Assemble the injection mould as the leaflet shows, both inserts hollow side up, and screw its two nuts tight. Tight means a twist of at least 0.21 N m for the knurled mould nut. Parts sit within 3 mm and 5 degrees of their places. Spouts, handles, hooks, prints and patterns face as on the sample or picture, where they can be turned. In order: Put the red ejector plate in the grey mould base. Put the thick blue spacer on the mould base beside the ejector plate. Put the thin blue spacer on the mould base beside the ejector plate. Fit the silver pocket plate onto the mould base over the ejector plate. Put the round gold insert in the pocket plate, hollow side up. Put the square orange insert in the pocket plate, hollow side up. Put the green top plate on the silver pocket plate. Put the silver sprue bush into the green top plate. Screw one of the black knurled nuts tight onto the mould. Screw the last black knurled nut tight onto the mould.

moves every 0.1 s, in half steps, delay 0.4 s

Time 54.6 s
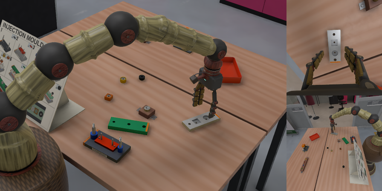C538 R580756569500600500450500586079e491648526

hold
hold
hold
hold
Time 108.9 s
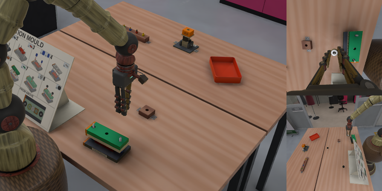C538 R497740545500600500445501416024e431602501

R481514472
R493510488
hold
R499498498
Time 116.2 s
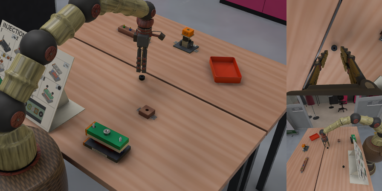C538 R515755644500600500483500401048e459648562

hold
hold
R501496494
hold
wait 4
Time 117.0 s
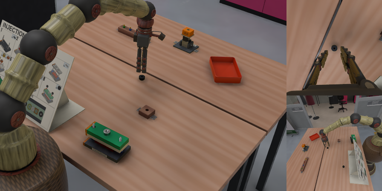C538 R515755643500600500483500401048e459648562

hold
R499504498501502502500
R499516498503504500500
R499534496502506499500
R499546496
R499546498500504500500
R499536498
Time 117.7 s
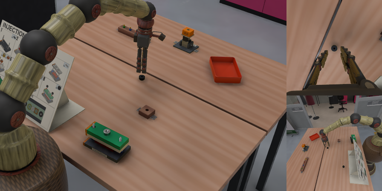C538 R515756643500600500483500402048e459648562

R500522497
R499508496
R499500496
hold
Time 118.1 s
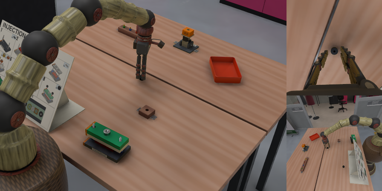C538 R515766644500600500479500402048e460652563

hold
R499496498500500500460
R499496498500500500460
R499496496500500500460
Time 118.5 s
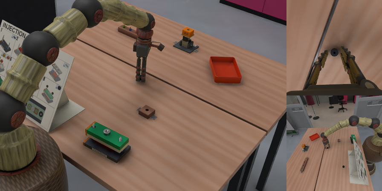C538 R515768643500600500479500402048e461654564

R499496496
R499496496500500500460
R499496498500500500466
hold
hold
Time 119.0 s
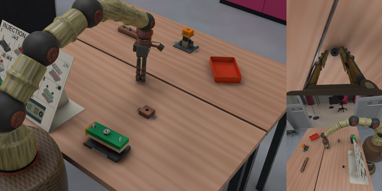C538 R515768644500600500479500402042e461654564

R499496496
hold
hold
hold
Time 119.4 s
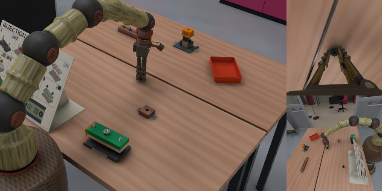C538 R515768644500600500479500402029e461654564

R500492497
R499484496
R498470494
R496456488500498500500
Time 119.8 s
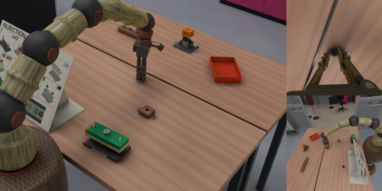C538 R515768644500600500479500402028e461654564

R488444471500496500500
R480440450500492500500
R470446425500490500500
R463458405500488500500
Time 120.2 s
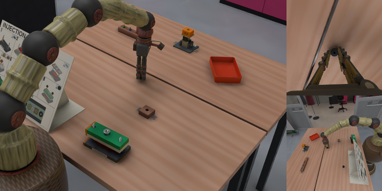C538 R515766643500600500479500402028e460652564

R456470393498486501500
R455476391498484501500
R453478390498484501500
R453480390498484501500
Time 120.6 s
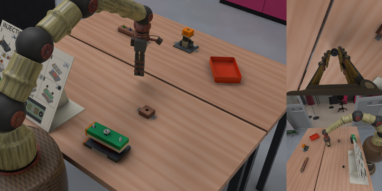C538 R511756634501600501484501401028e456640556

R452478388497484502500
R452478388497484502500
R455478388498486501500
R455480388498486501500
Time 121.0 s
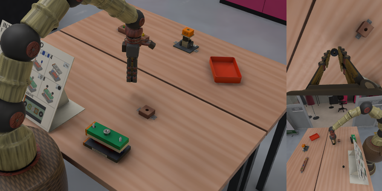C538 R503752616501600501493501400028e449624541

R455480388498484501500
R453478390498484501500
R453478390498484501500
R455480388498484501500
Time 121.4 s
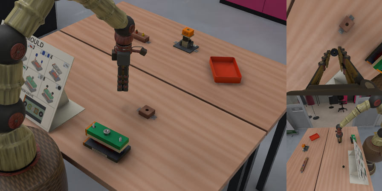C538 R494748593500600501504501400028e440613526

R455482388498486501500
R456484390498486501500
R457490394498486501500
R460498402496486501500e459484453
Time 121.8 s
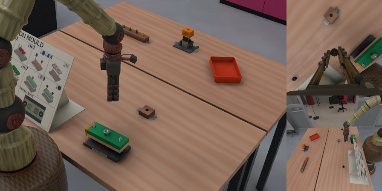C538 R484744571500600501515501401028e430605510

R469506423496488501500e473490471
R480510447498492501500e485496484
R491512472498496501500e498502494
R496508488e504502502
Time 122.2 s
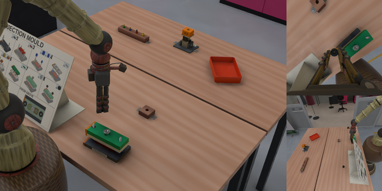C538 R474742546500600502526502403028e418600495

R499504496e505502504
Re504500502
hold
hold
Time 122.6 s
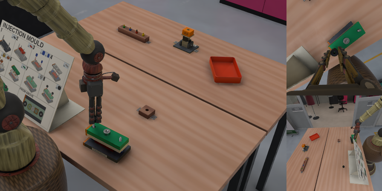C538 R469744535500600501532501405028e413599490

hold
hold
hold
hold
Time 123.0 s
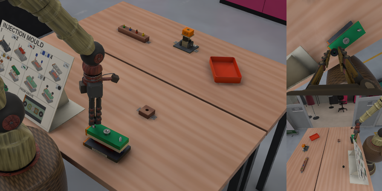C538 R469745534500600500532500405028e414599490

R498498497
R496502498502500499500
R496508498
R499512498
R500516497
R500516497
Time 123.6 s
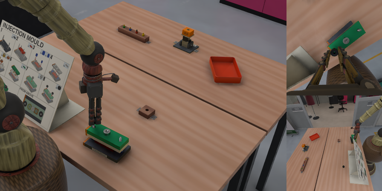C538 R469745534500600500532500405028e414599490

R499514498
R499506498
R499502498
hold
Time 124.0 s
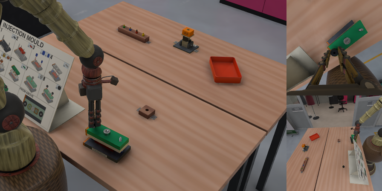C538 R469748534500600501532500405028e415600492

hold
hold
hold
R499500498502548499506
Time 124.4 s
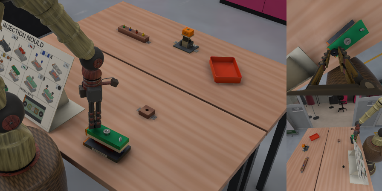C538 R469749534500600500532500405028e417600493

R499498498502598499500
R499498498500624500500
R499498498500624500500
R498498497502624499500
R498498497502624499500
R498498497500624500500
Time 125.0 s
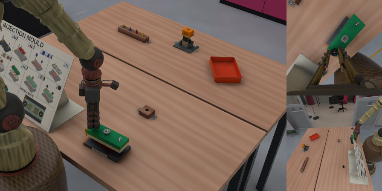C538 R469749534501600501501501400028e416600492

R498498497501624502500
R498498497502626499500
R496498498500626500500
R496498498500624500500
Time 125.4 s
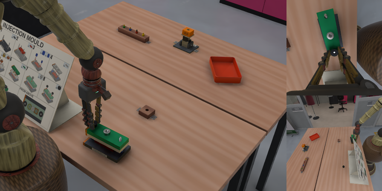C538 R469749534501600501424501436028e416600492

R496498498503624500500
R496498498503624500500
R497498500500624500500
R497498500501624502500
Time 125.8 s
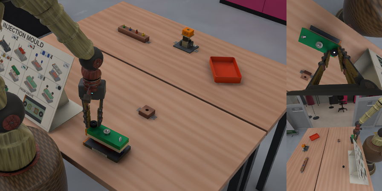C538 R469750534501600500402501518028e416600492

R497498500501624502500
R497498500502626499500
R497498500502626499500
R497498500503624500500
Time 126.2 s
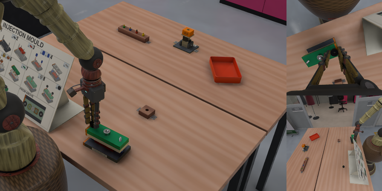C538 R469750534501600500451500587028e416600492

R497498500503624500500
R497498500503624500500
R497498500502624499500
R499498498502624499500
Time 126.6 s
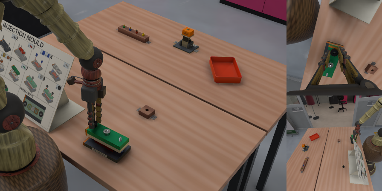C538 R469750534501600500536499593028e416600493

R499498498502624499500
R499498498502626499500
R499498498500618500510
R499498498500576500508
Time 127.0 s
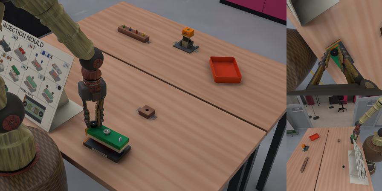C538 R469750534501600500590499543028e416600493

R499498498500530500500
hold
hold
hold
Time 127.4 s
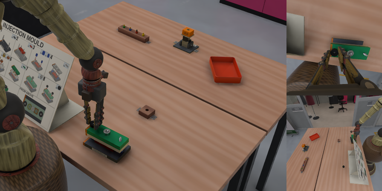C538 R469750534501600500586500449028e416600493

hold
hold
R500496497500450500500
R500496497500402500500
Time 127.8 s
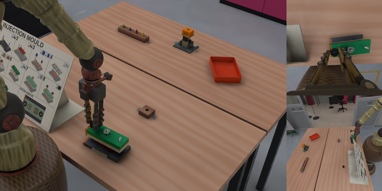C538 R469750534501600500578500438036e417600493

R500496497500376500500
R499496498500376500500
R499496498500374500500
R500498497500374500500
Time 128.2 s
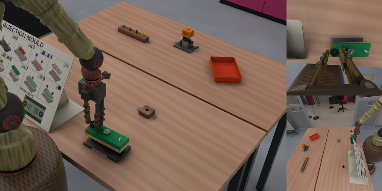C538 R469750534501600500590499457036e417600493

R499498496500374500500
R499498496500374500500
R500496497498374501500
R500498497498376501500
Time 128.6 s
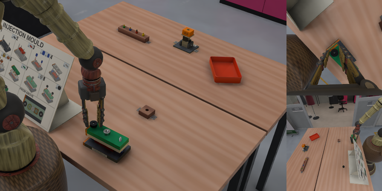C538 R469749534501600500595499531036e416600493

R499498498500376500500
R499498498500374500500
R499496496500374500500
R499498496498374501500
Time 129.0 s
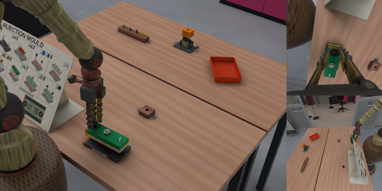C538 R469749534501600500525500597036e416600493

R500498497498374501500
R499498498500374500500
R500498497500374500500
R499498496500374500500
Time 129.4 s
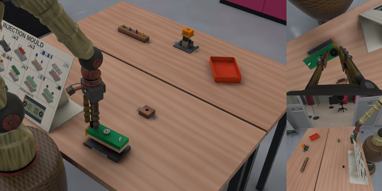C538 R469749534501600501450500587036e416600493

R500496497500374500500
R499496498500376500500
R499498498500376500500
R499498498500374500500
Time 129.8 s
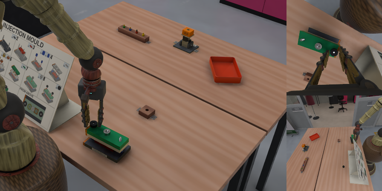C538 R469750534501600500400501505036e416600493

R500498497500374500500
R500498497500374500500
R499498496500374500500
R499496496500382500488
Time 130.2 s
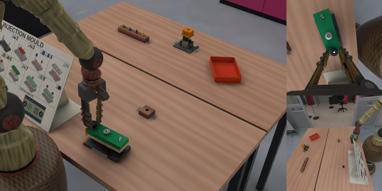C538 R469750534501600501433501426036e417600493

R499496498500424500500
R499498498500470500500
hold
hold
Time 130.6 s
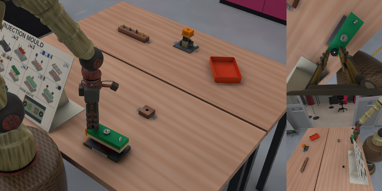C538 R469750534501600501515501401036e417600493

hold
hold
hold
R499496498500508500500
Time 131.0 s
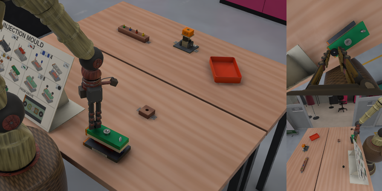C538 R469750534501600501537500407029e417600493

R499496498500548500500
R499496498500594500500
R499496498500620500500
R499498498502626499500
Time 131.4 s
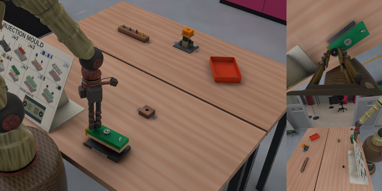C538 R469750534501600500537500407028e417600493

R499498498502626499500
R499498498500626500500
R498498497501624502500
R498498497503624500500
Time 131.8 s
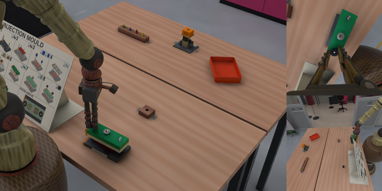C538 R469750534501600500473501404028e417600493

R498498497500626500500
R498498497500626500500
R498498497500626500500
R498498497502626499500
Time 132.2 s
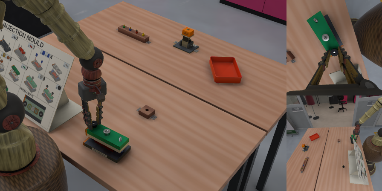C538 R469750534501600501408501460028e417600493

R496498498502626499500
R496498498502626499500
R496498498501626502500
R496498498501626502500
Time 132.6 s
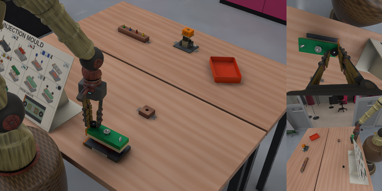C538 R469750534501600500411501546028e417600493

R497498500501626502500
R497498500500624500500
R497498500502624499500
R497498500502626499500
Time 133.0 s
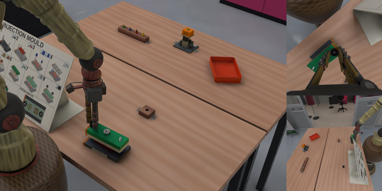C538 R469750534501600500469500595028e417600493

R497498500503626500500
R497498500503626500500
R497498500502626499500
R497498500502626499500
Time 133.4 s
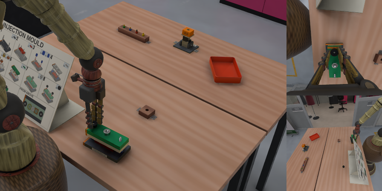C538 R469750534501600500562499578028e417600493

R500498500502626499500
R500498500502618499510
R499496498500576500508
R499496498500530500500
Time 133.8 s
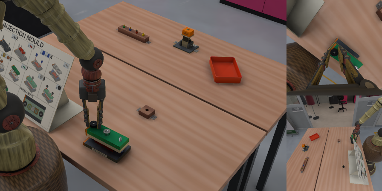C538 R469750534501600500600499501028e417600493

hold
hold
hold
R500498497
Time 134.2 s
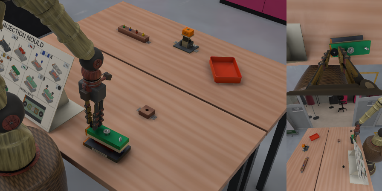C538 R469750534501600500579500439029e417600493

hold
hold
hold
R499498498500452500500
R499498498500402500500
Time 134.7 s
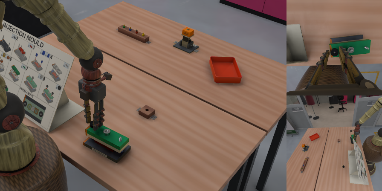C538 R469750534501600500579500439037e417600493

R500498497500376500500
R500498497500374500500
R499498496500374500500
R498496497500374500500
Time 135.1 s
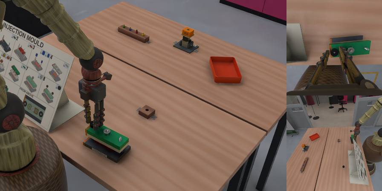C538 R469750534501600500585499448037e417600493

R499496496500376500500
R500498497498376501500
R500498497498374501500
R499498498498374501500
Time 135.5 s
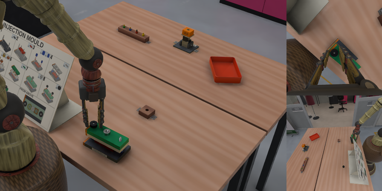C538 R469750534501600500595499532037e417600493

R499496498500374500500
R500496497500374500500
R500496497500374500500
R500498497500374500500
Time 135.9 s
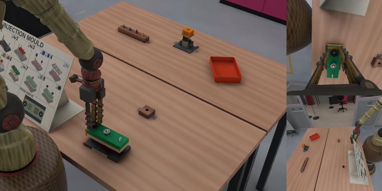C538 R469750534501600500546499589037e417600493

R500498497500374500500
R500498497498376501500
R498498497498376501500
R499498498500374500500
